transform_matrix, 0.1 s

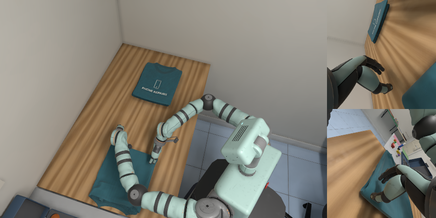R 463 113 862, 13 3 -99, -26 97 0, 39, tips 13 14 104, 18 65 105, 3 65 105. L 719 148 877, 35 20 -91, -48 87 0, 39, tips 13 -14 104, 18 -65 105, 3 -65 106. Base. Camera 177 485 2061, 31 -46 -83, -78 -62 5
right matrix: -0.957 -0.256 0.134 0.463 -0.253 0.967 0.033 0.113 -0.138 -0.003 -0.990 0.862; gripper: 0.039; thumb: 0.013 0.014 0.104; index: 0.018 0.065 0.105; middle: 0.003 0.065 0.105
left matrix: -0.800 -0.484 0.355 0.719 -0.441 0.875 0.199 0.148 -0.407 0.003 -0.913 0.877; gripper: 0.039; thumb: 0.013 -0.014 0.104; index: 0.018 -0.065 0.105; middle: 0.003 -0.065 0.106
base: 0.000 0.000 0.000

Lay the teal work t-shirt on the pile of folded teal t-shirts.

right matrix: -0.959 -0.255 0.125 0.467 -0.238 0.962 0.135 0.109 -0.154 0.100 -0.983 0.863; thumb: 0.012 0.013 0.104; middle: 0.003 0.066 0.105
left matrix: -0.821 -0.481 0.306 0.714 -0.406 0.870 0.278 0.157 -0.400 0.104 -0.911 0.876; index: 0.017 -0.065 0.105
